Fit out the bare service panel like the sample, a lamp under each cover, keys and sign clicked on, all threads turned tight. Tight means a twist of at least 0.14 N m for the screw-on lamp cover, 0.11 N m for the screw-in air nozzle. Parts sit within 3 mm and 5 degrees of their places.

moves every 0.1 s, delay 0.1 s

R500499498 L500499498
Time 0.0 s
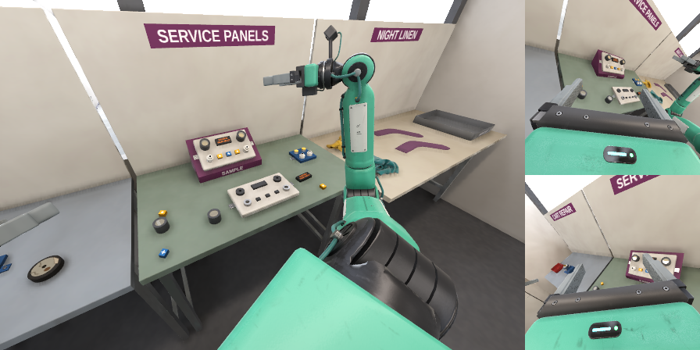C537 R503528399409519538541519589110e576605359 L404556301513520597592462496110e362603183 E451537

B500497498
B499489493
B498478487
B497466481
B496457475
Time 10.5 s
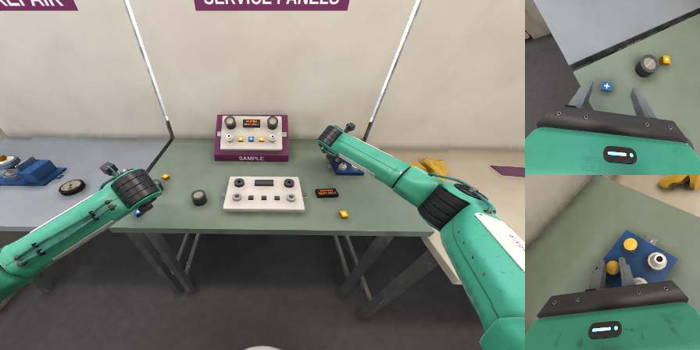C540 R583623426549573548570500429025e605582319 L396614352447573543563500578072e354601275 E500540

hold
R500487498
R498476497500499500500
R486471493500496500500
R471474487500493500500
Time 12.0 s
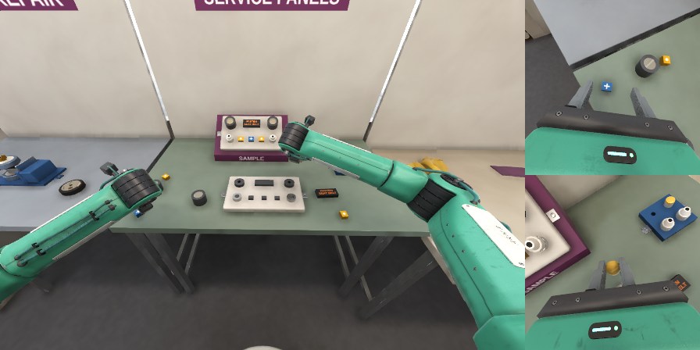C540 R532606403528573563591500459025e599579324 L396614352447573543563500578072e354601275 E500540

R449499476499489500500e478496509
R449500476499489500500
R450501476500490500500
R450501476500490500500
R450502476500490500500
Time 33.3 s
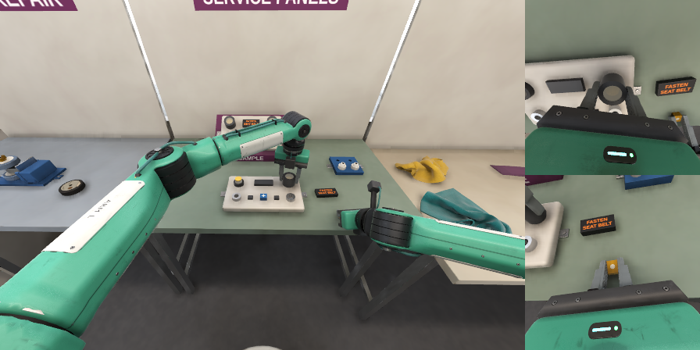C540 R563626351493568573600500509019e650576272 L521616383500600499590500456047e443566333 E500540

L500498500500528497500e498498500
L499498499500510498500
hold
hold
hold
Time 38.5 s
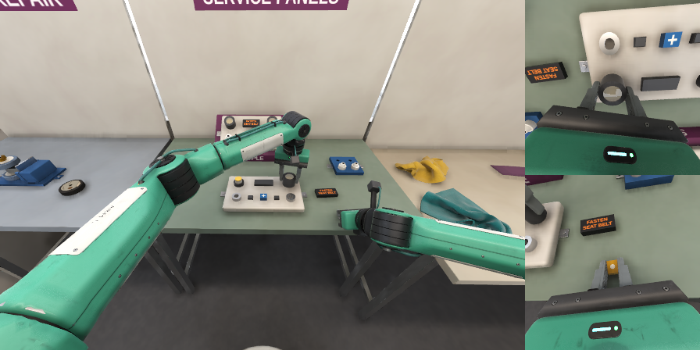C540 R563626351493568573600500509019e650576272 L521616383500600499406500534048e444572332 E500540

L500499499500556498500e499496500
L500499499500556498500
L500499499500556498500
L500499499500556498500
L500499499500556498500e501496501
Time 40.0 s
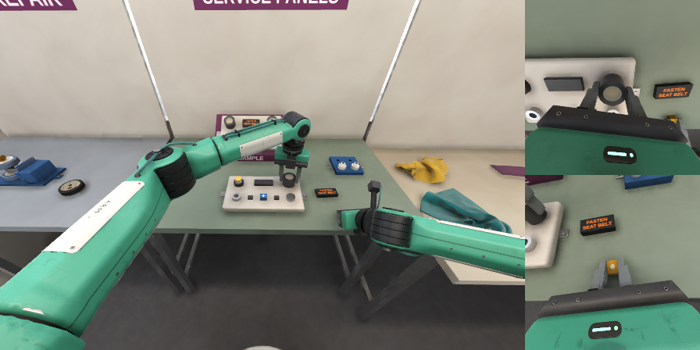C540 R563626351493568573600500509019e650576271 L521617384500600499595499470048e443567333 E500540

L500499498500533498500
hold
L498499500
hold
hold
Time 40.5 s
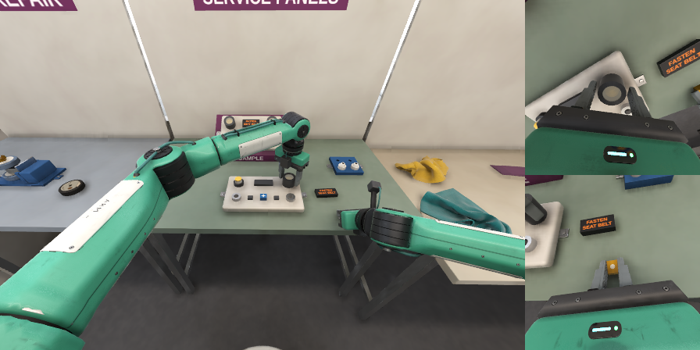C540 R563626351493568573600500509019e650576272 L521617384502600499576498435060e442566333 E500540

hold
L499499498500477500500
L499499499500454500500
L499499499499445501500e504502499
L499499498499445501500
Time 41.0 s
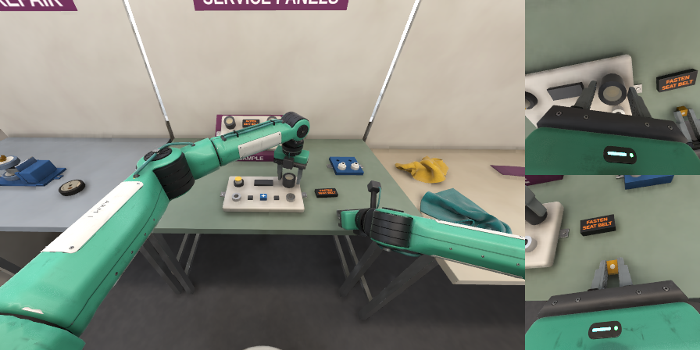C540 R563626351493568573600500509019e650576272 L521617384502600499599498483060e442567333 E500540

L500499498500444501500
L499500499500444500500e502502500
L499499499499444500500
L499498499499444500500
L500499499499444500500
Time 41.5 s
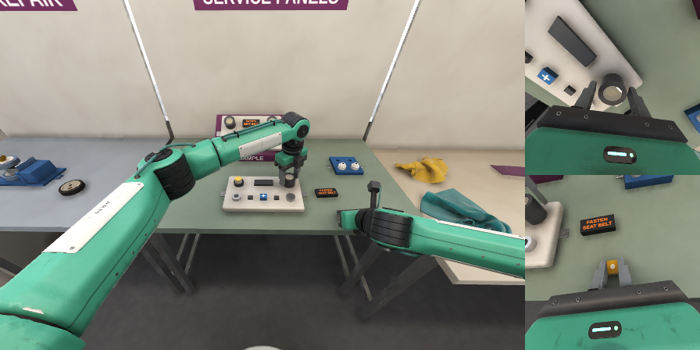C540 R563626351493568573600500509019e650576272 L521617384502600499573499569060e442568333 E500540

L499499499499444501500e503501499
L498499499499444501500
L499498499500444501500
L499499499500444500500
L499499499499444500500e502503499
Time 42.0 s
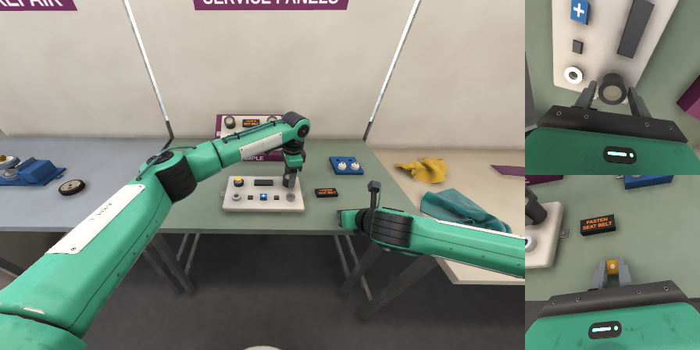C540 R563626351493568573600500509019e650576272 L522617384501600500478501598060e443570333 E500540

L498499499499444500500
L499498499500444501500
L499499499499444501500
L499499499499444500500e503504499
L499500499500444500500
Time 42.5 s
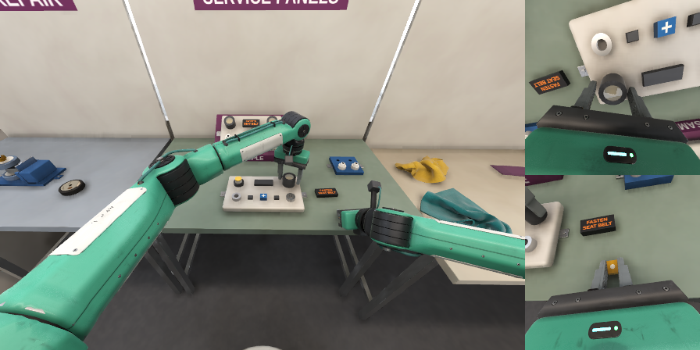C540 R563626351493568573600500509019e650576272 L521617384501600499405501532060e443572332 E500540

L499499499500443500500
L500499498499444500500e504504499
L499499499499444500500
L499498499499443500500
L499499499499444500500
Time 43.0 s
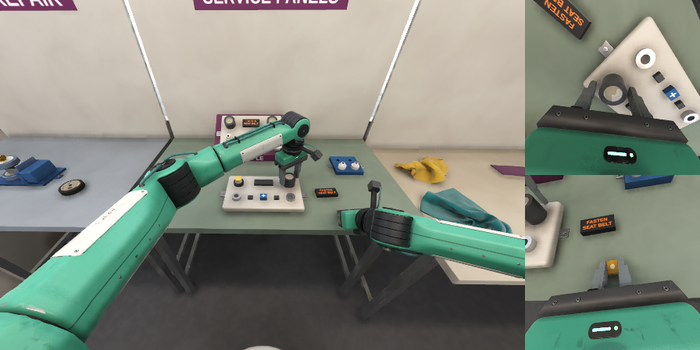C540 R563626351493568573600500509019e650576272 L521617384502600499425501434060e444574332 E500540

L499499499500445501500e503504498
L499499498500448501500
L499498499500467500500
L499499499500488500500
L499499499500498500500
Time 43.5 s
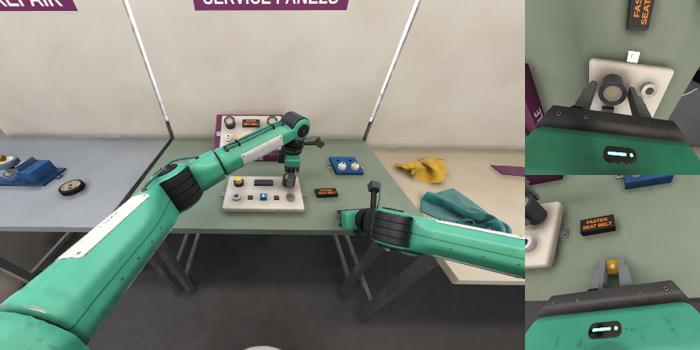C540 R563626351493568573600500509019e650576272 L521617384502600499495500400060e445577331 E500540

L500499498500500500482
hold
L499499499
hold
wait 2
L499499499500523500490
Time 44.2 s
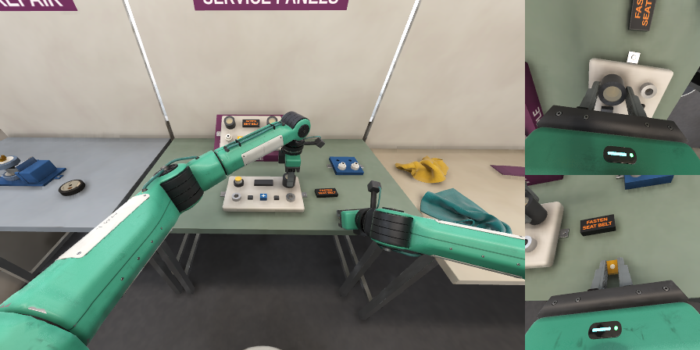C540 R563626351493568573600500509019e650576272 L521617384501600499496499400048e445577331 E500540

L499499499501547499500
L499500499501556499500e499491502
L499500499501556499500
L499500500501557499500
L499500500501557499500
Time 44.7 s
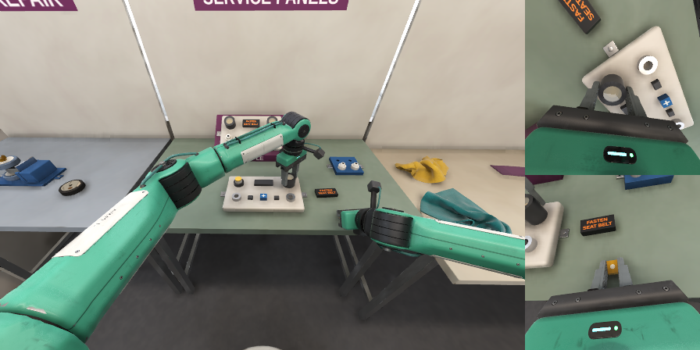C540 R563626351493568573600500509019e650576272 L521617383501600499416500446048e444574332 E500540

L499500500501556498500
L499500500501556498500e498495501
L500500500501556497500
L500500500501556497500
L500500500501557497500
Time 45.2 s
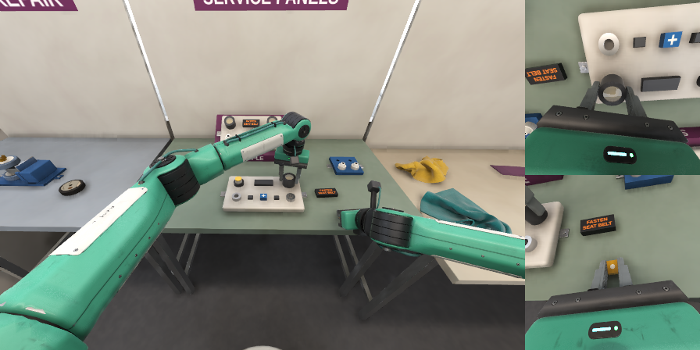C540 R563626351493568573600500509019e650576272 L521617384500600499406500535048e444572333 E500540

L500500500501557497500e499495502
L501500500500556498500
L501500500500556498500
L501500499500557498500
L501500499500557498500e502497501
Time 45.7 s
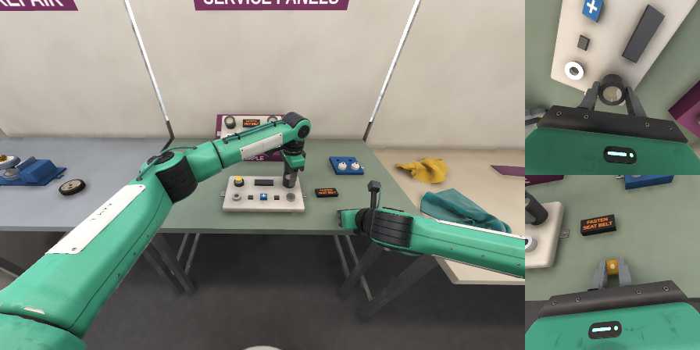C540 R563626351493568573600500509019e650576272 L521617384500600500494500600048e443570333 E500540

L501500499500557498500
L501500499500556498500
L501500498500557499500
L501500498500557499500e502495500
L500500498500557498500
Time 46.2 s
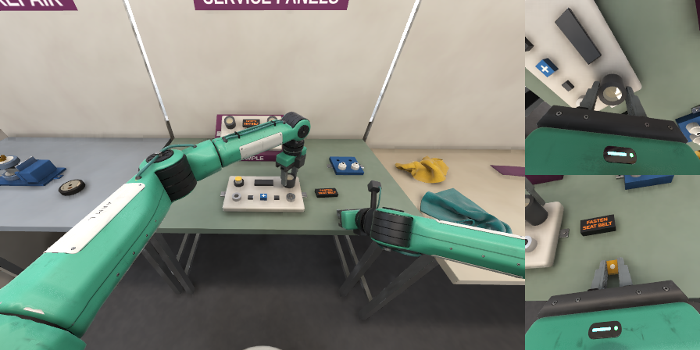C540 R563626351493568573600500509019e650576272 L521617384501600500577500564048e443568333 E500540

L500500498501555498500
L500500498500545498500
L500500498500533498500
L500500498500527498500
L500500498500525498500
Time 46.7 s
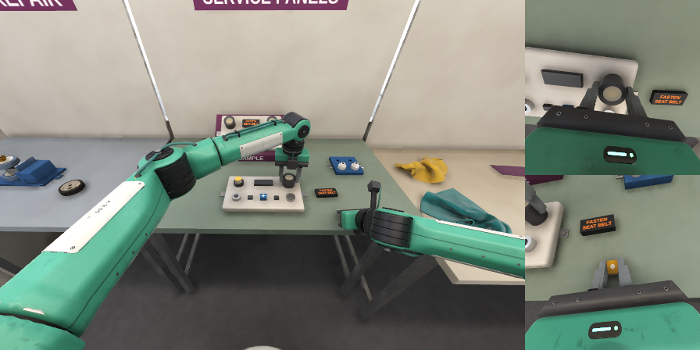C540 R563626351493568573600500509019e650576272 L521617384501600499599499490049e443567333 E500540

L500500499501518499500
hold
hold
L500499499500503499512
hold
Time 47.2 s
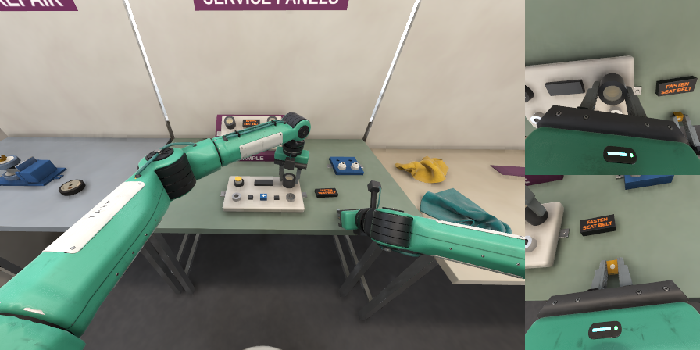C540 R563626351493568573600500509019e650576272 L521617384500600499596499472047e443567333 E500540

hold
L498499499
R499497499 L498497499
R499487499 L499488499e501490500
R498478499500498500500 L497478499500499500508e499486500
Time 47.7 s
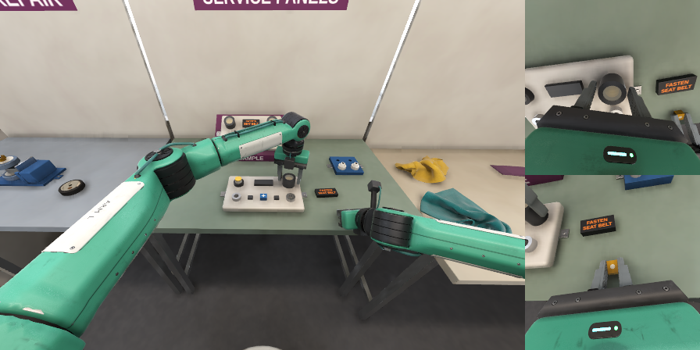C540 R563624351493568573600500509019e650575271 L521616383501600499595499469060e442566333 E500540

R493475500500492500500 L484476499500495500500
R488478501501486499500 L469481498500490500500
R482481504500483499500 L455488498500486500500
R477484505500482500500 L448492498500485500500
R473488506500481500500 L444495498500484500500e452502496
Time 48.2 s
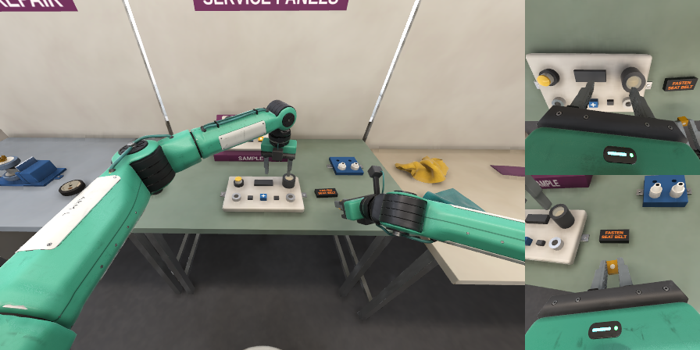C540 R558615353479569570596500529019e651571271 L507608383501600500599499485068e431563334 E500540

R472490506500480500500 L444497498500483500500e451499493
R473492506500481500500e495495514 L445498498500484500500
R473494505500481500500e493496516 L446499498499484501500
R472494505500481500500e490497519 L445498498499484500500
R471496505500481500500e490499520 L445501497499484500500
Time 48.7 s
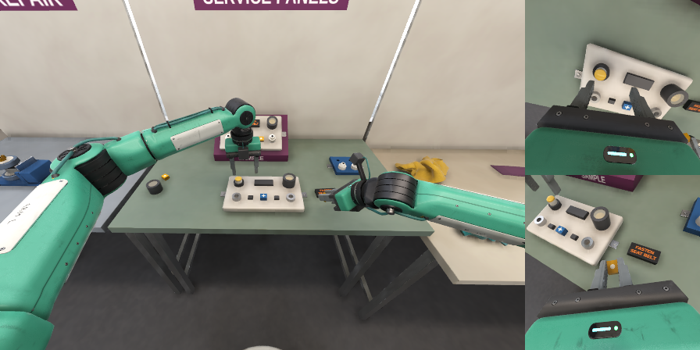C540 R544610356456568558579500561019e649568277 L478606383501600500599499515068e405562329 E500540

R471497506500480500500e488498522 L444501498500484500500
R472498505500480500500e486498523 L445501498500484501500
R473498505500481500500 L446501498500484501500
R473499504500481500500 L446502498500484500500
R473501504500481500500 L445503498500484500500
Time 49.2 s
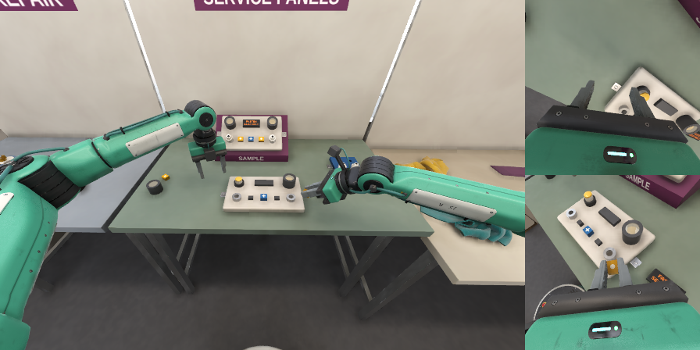C540 R529610359438568539553500585019e643568288 L449608382501600500590499544068e383564320 E500540

R473501505501481500500 L444503498499484500500
R474502504501481500500 L446504498499484501500
R474503504500480500500 L446504498500483501500
R476506504500481499500 L446505498500483500500
R478507503500482499500 L446506498500484500500
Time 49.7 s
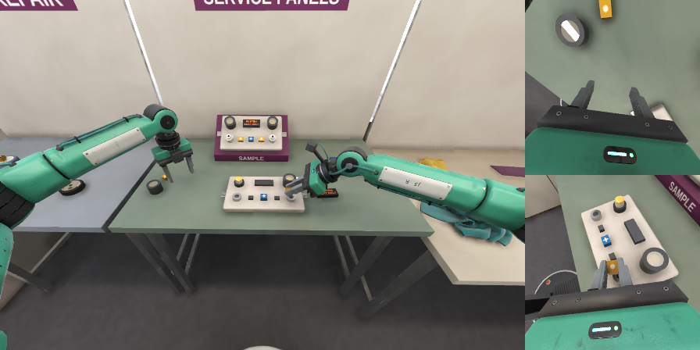C540 R515611362428568514520500598019e633571300 L420610381501600500572499569068e367566307 E500540

R483507502500486500500 L448508498500485501500e482501481
R489506501500490500500 L453509498500486501500e485501483
R495503499501495500500 L464508498500488500500e490502488
L474508498500491500500e494501493
R501499499 L487504498e498500498
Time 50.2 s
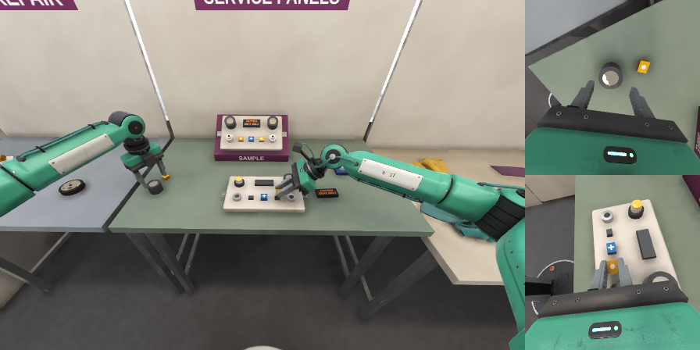C540 R509614363427569501501500600019e625576308 L396615381501600500552500585068e357567296 E500540

Le501502501
hold
hold
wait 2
R501499499 L502499499
R502499499 L503499499
